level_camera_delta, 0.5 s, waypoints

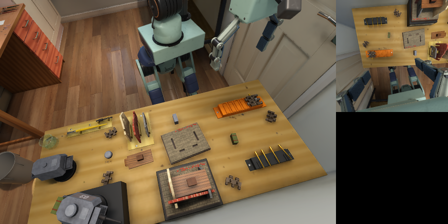R 167 312 349, 0 100 0, -91 0 -42, 138. Base. Camera 619, -7 86 51, 100 8 0

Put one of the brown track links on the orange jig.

R538541495500488500452 B500500500
